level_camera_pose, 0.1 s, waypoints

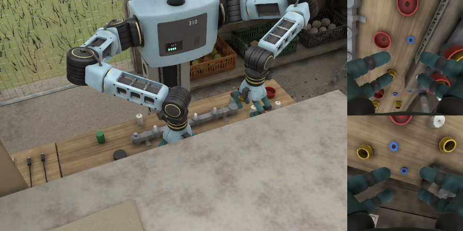R -12 830 665, -1 100 1, 75 0 66, 35, tips 19 -26 110, 19 26 111, -19 26 111, -19 -26 111. L 236 807 826, 0 100 0, 64 0 -77, 36, tips 19 26 110, 19 -26 111, -19 -26 111, -19 26 111. Base. Camera 1783, -2 70 71, 100 3 0
R497708416499600501575500566035t500500500i500500500m500500500r500500500 L559702456500600500564500423036t500500500i500500500m500500500r500500500 B500500500

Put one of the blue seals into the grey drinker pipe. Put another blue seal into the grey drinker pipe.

R500717412500600500571500570022t500504499i500494498m500494498r500506498 L559711455500600500593500462020t500495497i500507498m500507498r500491497
